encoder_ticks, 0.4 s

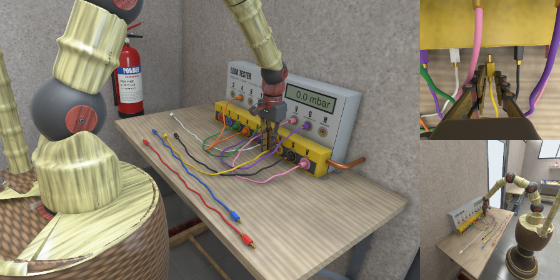R joints 7 27 30 82 -1 35 7, 675 -87 59, 10 -3 -99, -24 -97 0, 16. Torso joints 252. Base. Camera -174 -527 527, 68 59 -43, 66 -75 4
2133,2351,2393,2976,2033,2447,2133,16,252,0,0,2048

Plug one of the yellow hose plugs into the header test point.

2127,2364,2396,2968,2034,2436,2139,0,253,0,0,2048
